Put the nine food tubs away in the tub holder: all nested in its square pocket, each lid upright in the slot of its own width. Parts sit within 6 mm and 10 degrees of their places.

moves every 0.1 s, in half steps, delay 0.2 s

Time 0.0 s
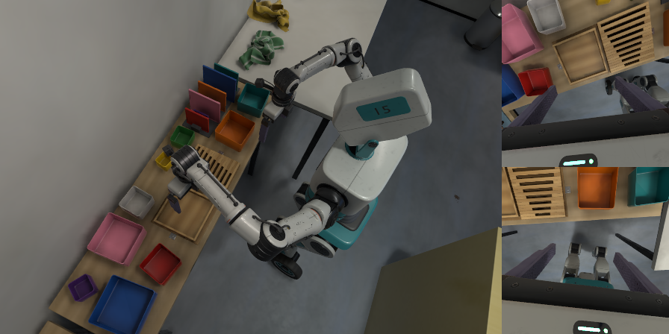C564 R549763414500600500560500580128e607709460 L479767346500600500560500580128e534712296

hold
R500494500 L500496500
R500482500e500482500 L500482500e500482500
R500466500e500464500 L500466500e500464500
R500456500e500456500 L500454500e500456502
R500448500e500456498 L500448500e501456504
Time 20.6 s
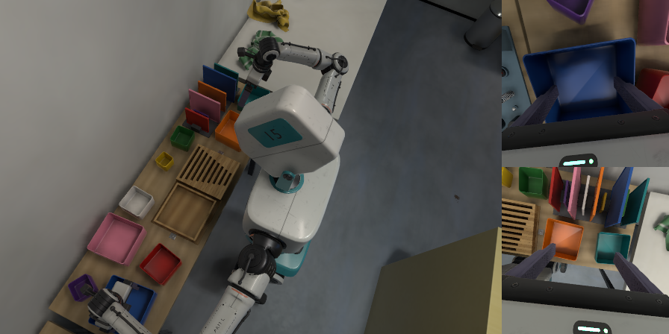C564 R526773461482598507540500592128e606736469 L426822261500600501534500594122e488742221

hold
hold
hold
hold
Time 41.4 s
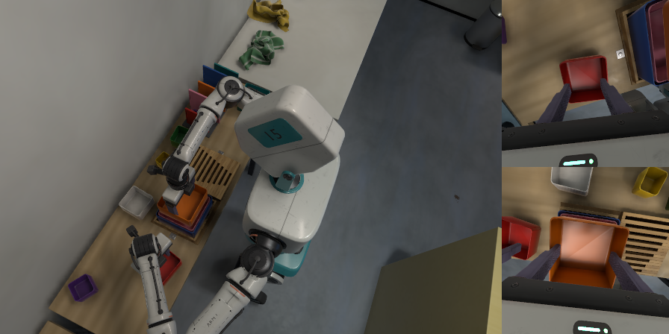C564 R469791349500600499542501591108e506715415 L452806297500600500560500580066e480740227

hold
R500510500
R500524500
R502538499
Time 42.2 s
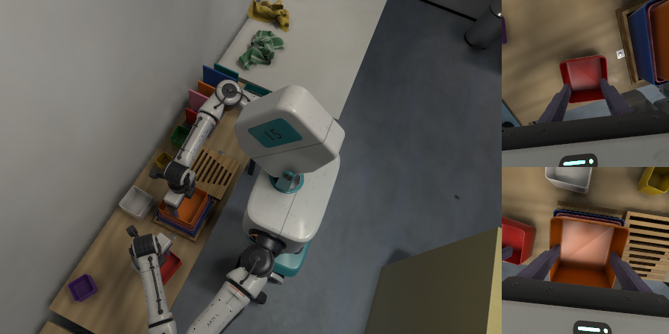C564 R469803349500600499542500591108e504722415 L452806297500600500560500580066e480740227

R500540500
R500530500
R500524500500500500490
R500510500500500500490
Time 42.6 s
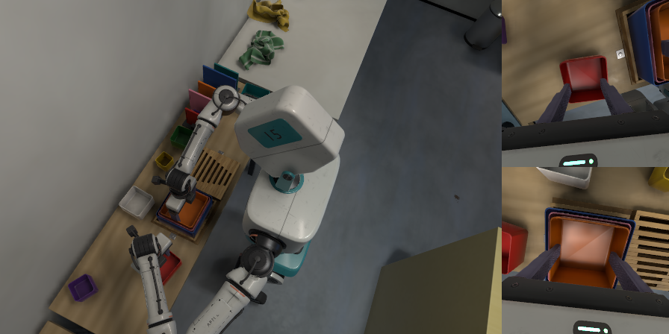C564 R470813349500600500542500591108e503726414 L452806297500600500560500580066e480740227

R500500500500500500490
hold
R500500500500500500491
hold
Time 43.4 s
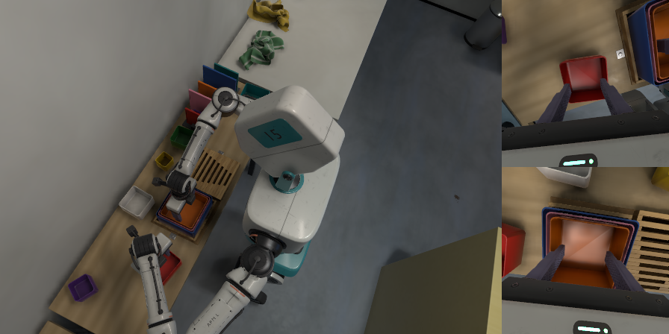C564 R469814349500600500542500591089e503727414 L452806297500600500560500580066e480740227

hold
R500486500
R500470500
R500456500
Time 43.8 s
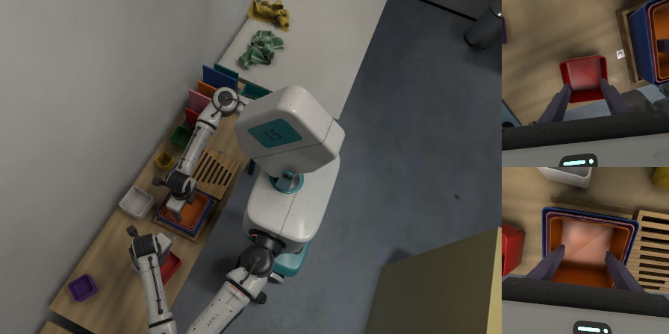C564 R470813349500600500542500591089e503726414 L452806297500600500560500580066e480740227

R502448504
R507460515
R514478531e513476529
R525492550500498500500
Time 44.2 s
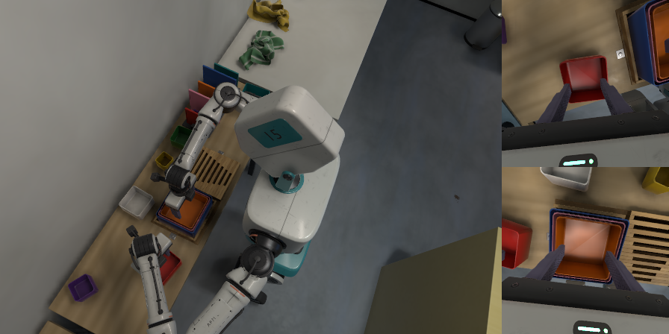C564 R470804351500600500542500591089e505722416 L452806297500600500560500580066e480740227

R535498567
R542502582
R545502589
R546502591e552494580
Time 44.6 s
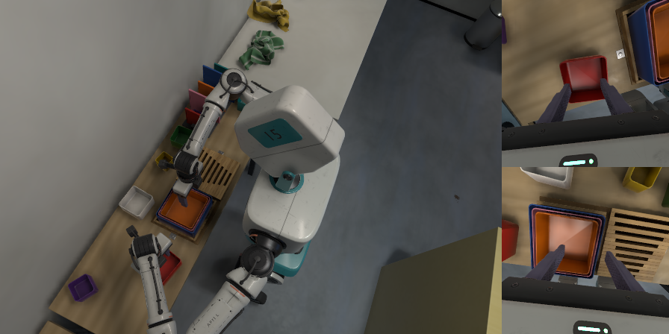C564 R477803365499600499541501591089e511719431 L452806297500600500560500580066e480740227

R546502591501498497500e559492576
R547502593e565498574
R547504593e573500572
R547504593502498499500
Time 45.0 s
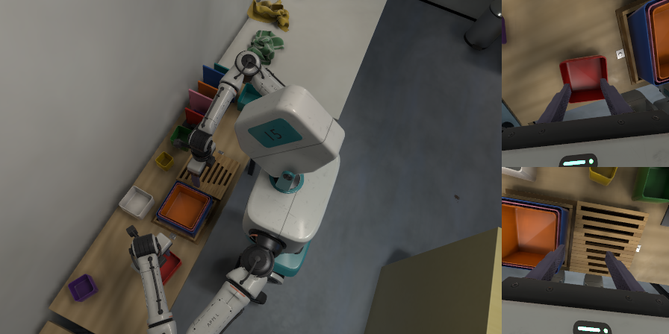C564 R487803386500600499541501591089e525718449 L452806297500600500560500580066e480740227

R545502594
R547502593
R547502593
R547502593e598512541
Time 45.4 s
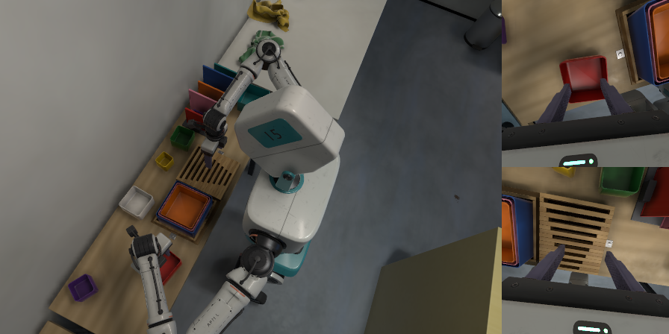C564 R498804406500600499540501592089e544720464 L452806297500600500560500580066e480740227

R547502593e601514533
R546502591502498499500e602522526
R547502593e600524516
R545502594
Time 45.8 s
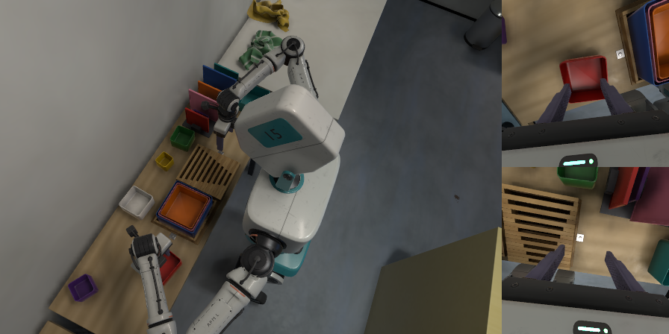C564 R508804427499600499539501592089e568724472 L452806297500600500560500580066e480740227

R545502594
R545502594502498499500
R547502593
R547502593
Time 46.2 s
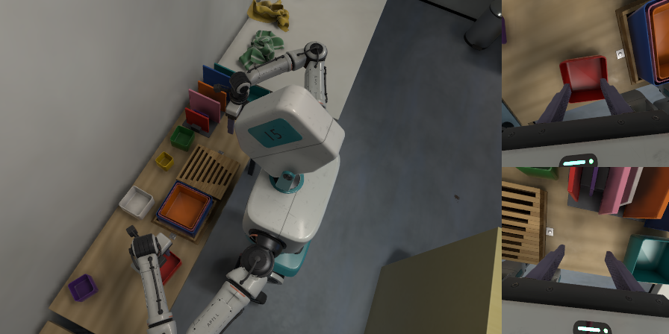C564 R518805448499600499538501593089e590731473 L452806297500600500560500580066e480740227

R545502594
R545502594
R543502590502498499500
R539502581
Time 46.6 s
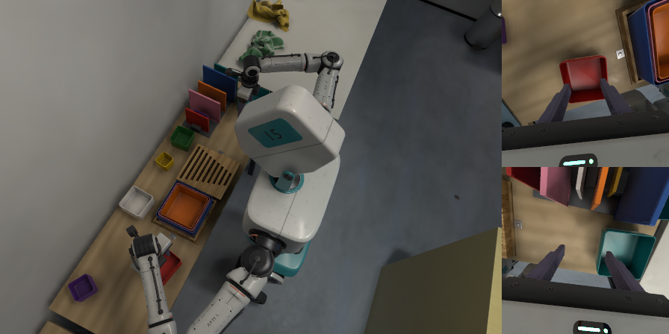C564 R529805469499600499538501593089e604738470 L452806297500600500560500580066e480740227

R533502568502500499489
R525500550
R518500534
R508500518
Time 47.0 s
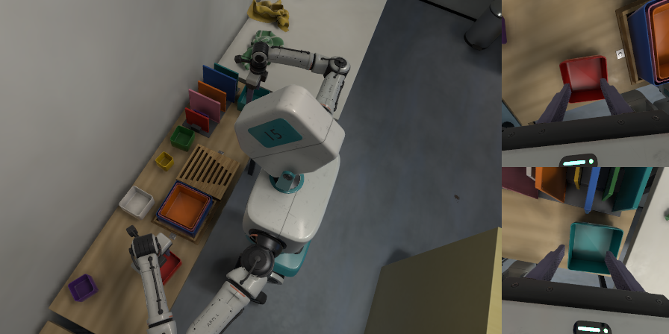C564 R536805484499600499537501593089e610740467 L452806297500600500560500580066e480740227

hold
hold
hold
hold
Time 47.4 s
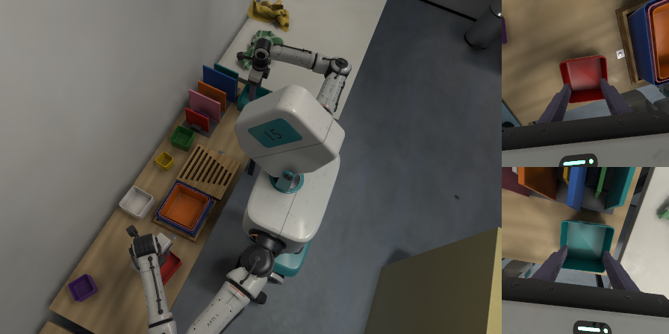C564 R537805486500600500537500593078e610740467 L452806297500600500560500580066e480740227

hold
R500514500500498500500
R500528500
R500542500
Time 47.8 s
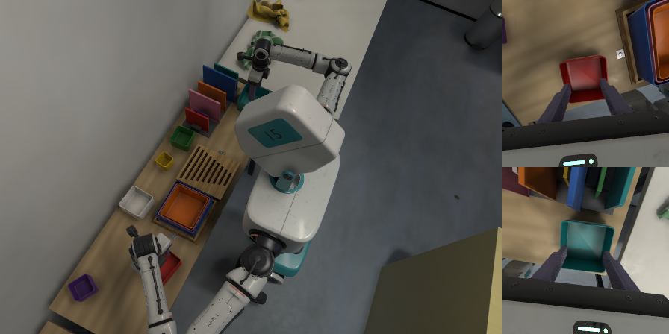C564 R537807486500600500536500593078e610740467 L452806297500600500560500580066e480740227

R501550497500498500500
R501544497
R500532500500500500524
R500518500
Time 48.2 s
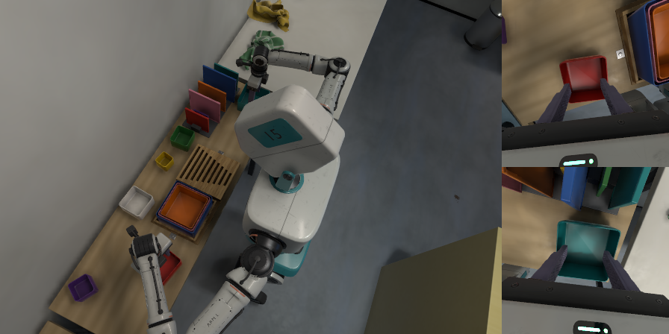C564 R537816486500600500535500594078e610740467 L452806297500600500560500580066e480740227

R500508500
hold
hold
hold
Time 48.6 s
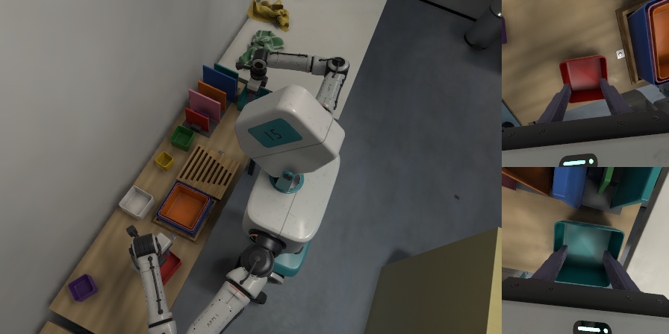C564 R537819486500600500536500593094e609740468 L452806297500600500560500580066e480740227

hold
hold
hold
R500484500
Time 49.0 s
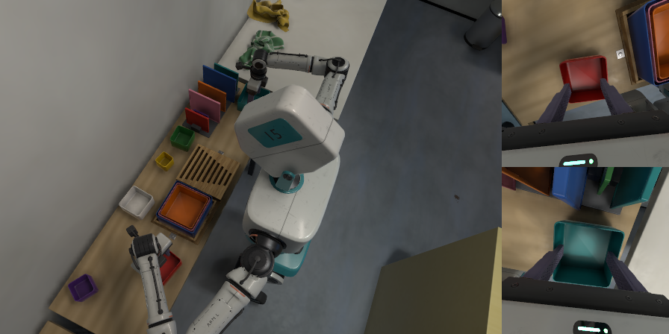C564 R537819486500600500536500593095e609740468 L452806297500600500560500580066e480740227

R500466500
R500446500
R500426500
R500408500
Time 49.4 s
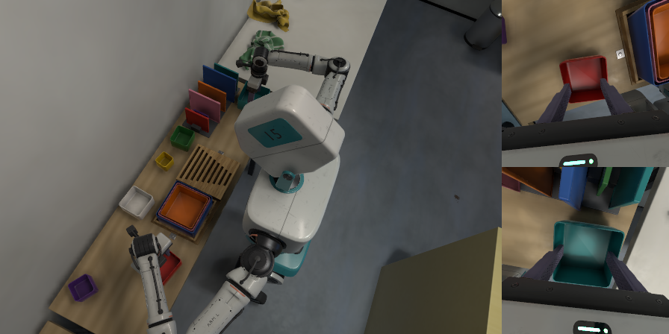C564 R537812486500600500536500593095e610740467 L452806297500600500560500580066e480740227

R499398498
R497394497
R494396492
R484410470
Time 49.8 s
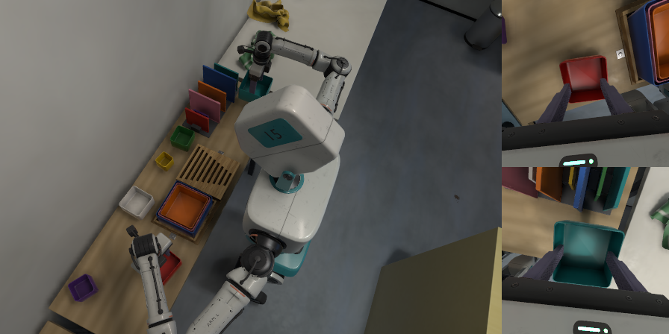C564 R537790486500600500536500593095e609738468 L452806297500600500560500580066e480740227

R474430448
R462462427
R455490411500502500500
R452506405
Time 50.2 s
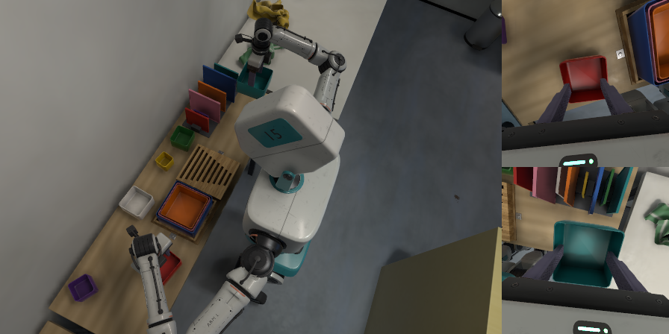C564 R532775475500600500536500593095e602734470 L452806297500600500560500580066e480740227

R450512404e451472509
R451514403497502499500e447468509
R451514403e435472508
R451516402e427472505
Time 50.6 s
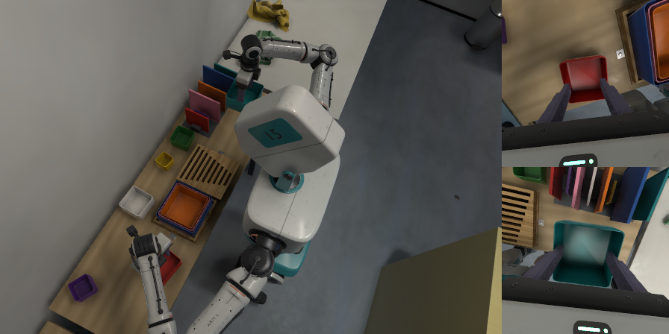C564 R521777454501600501537499593095e591729473 L452806297500600500560500580066e480740227

R451516402e423468500
R451514403498502501500
R450514404
R449516402
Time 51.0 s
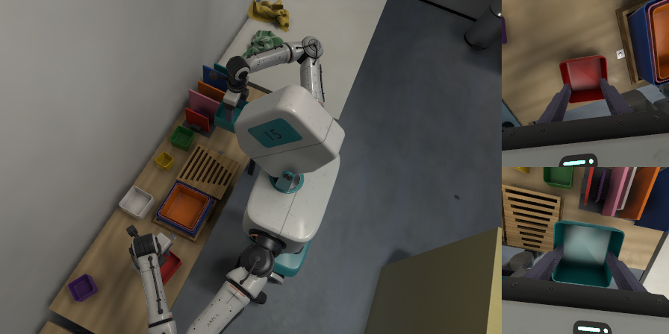C564 R511780432501600501538499592095e573722472 L452806297500600500560500580066e480740227

R449516402e401474471
R449514402499502503500e405474464
R451514403e405480455
R451514402496502502500e406488448
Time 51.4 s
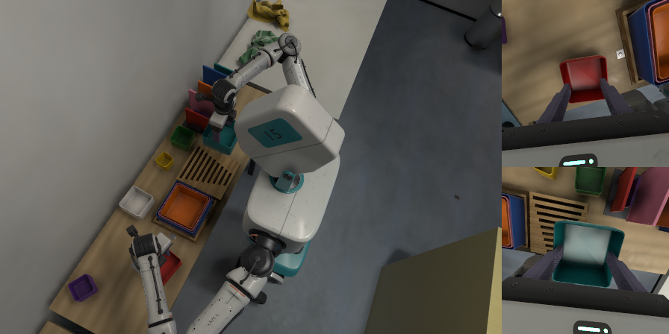C564 R500783411501600501539499592095e550716466 L452806297500600500560500580066e480740227

R449514402e409490440
R450516404e415492433
R450516404498502501500
R449514402
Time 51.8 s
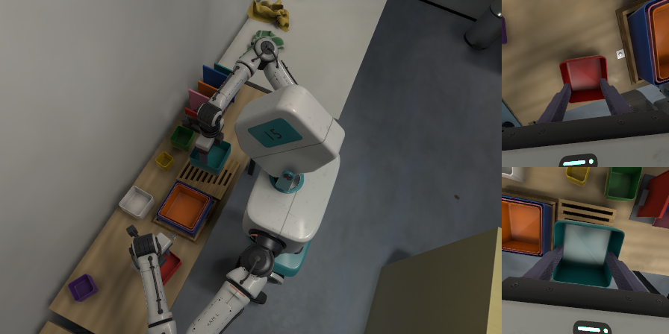C564 R490786389501600500540499592095e530713452 L452806297500600500560500580066e480740227

R449514402
R450516404499502503500
R450514404e447506412
R454512413e457506416
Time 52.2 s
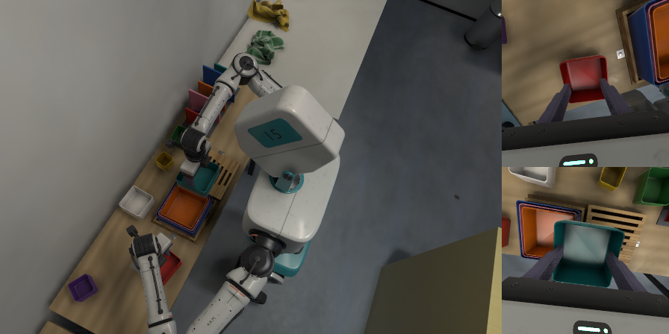C564 R479790368501600500541499591095e514715434 L452806297500600500560500580066e480740227

R460512428e468512429
R470510448e479512448
R477506464e489504466
R487502482
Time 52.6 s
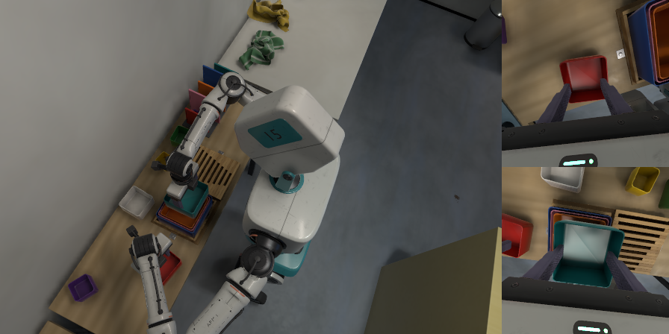C564 R471792352501600500541499591095e506717417 L452806297500600500560500580066e480740227

hold
hold
hold
hold
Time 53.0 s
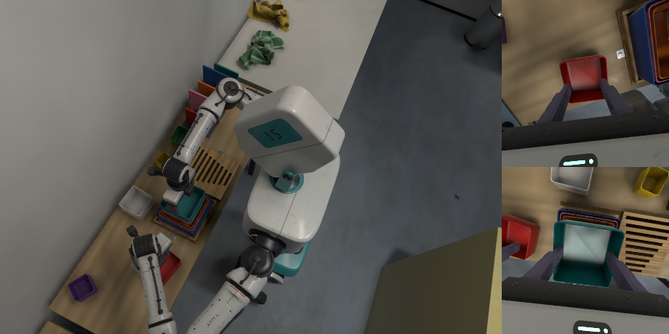C564 R470792349500600500541500591095e505717415 L452806297500600500560500580066e480740227

hold
hold
hold
hold
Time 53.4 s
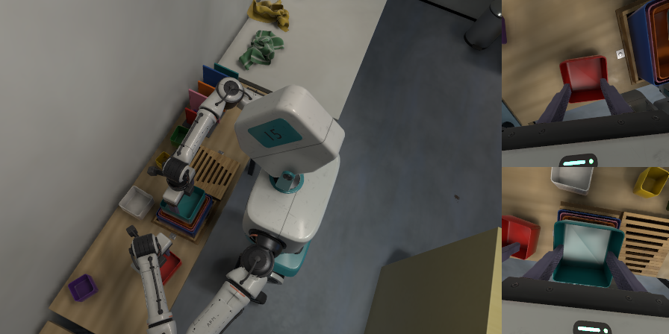C564 R470792349500600500541500591095e506717415 L452806297500600500560500580066e480740227

hold
R500510500500502500500
R500524500
R500536500
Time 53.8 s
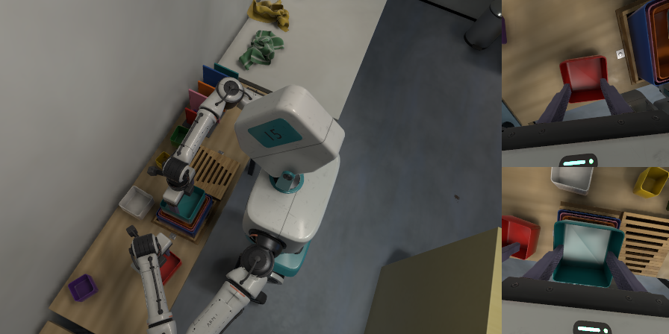C564 R470793349500600500542500591095e505717415 L452806297500600500560500580066e480740227

R500544500
R500556500
R500560500
R500552500
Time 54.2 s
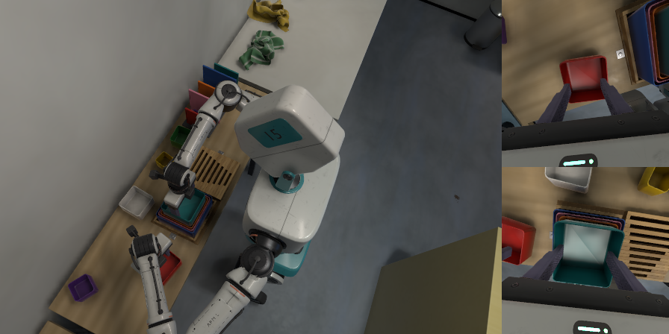C564 R470803349500600500542500591095e504722415 L452806297500600500560500580066e480740227

R500540500
R500530500e498508496
R500522500498500501490
R498510501500500500490
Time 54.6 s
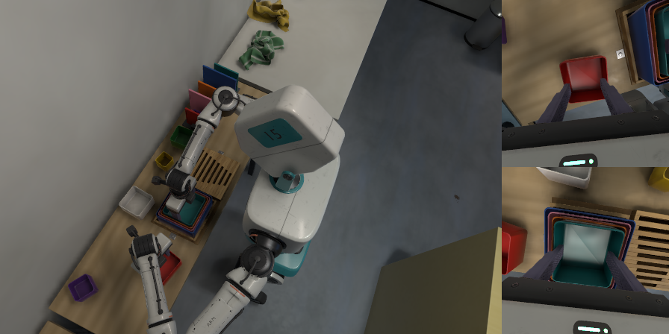C564 R470813349500600500542500591095e503727414 L452806297500600500560500580066e480740227

R500500500500500500490
hold
R500500500500500500492
hold
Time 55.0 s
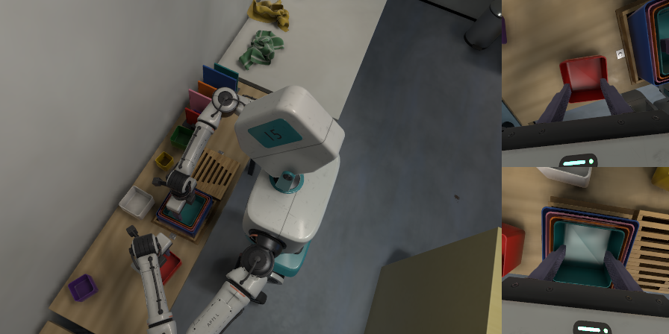C564 R470815349500600499542500591085e503728414 L452806297500600500560500580066e480740227

hold
hold
hold
hold
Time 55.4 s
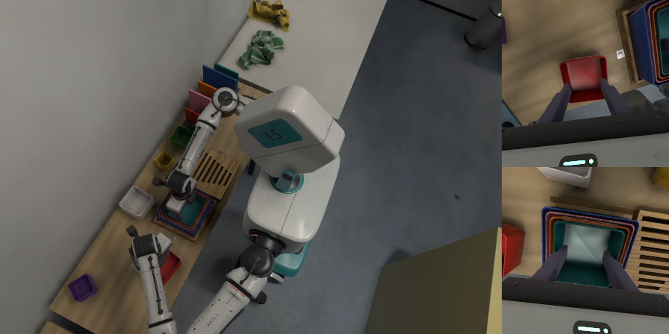C564 R470815349500600500542500591077e503728414 L452806297500600500560500580066e480740227

hold
R500486500 L500514500
R500470500 L500528500
R500452500 L500542500
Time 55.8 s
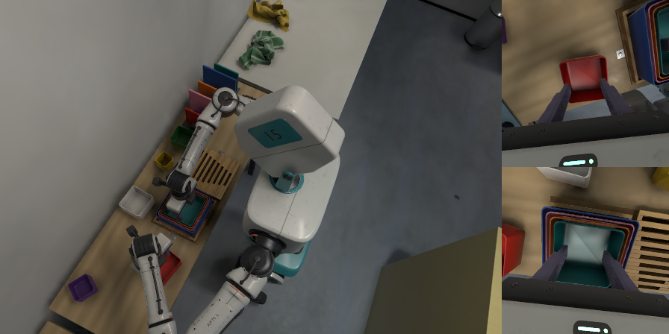C564 R470813349500600500542500591077e503727414 L452808297500600500560500580066e480740227

R500442504 L498550501
R498448519 L499544503
R496466535 L501532502500500500524
R493486558500498500500 L500518500
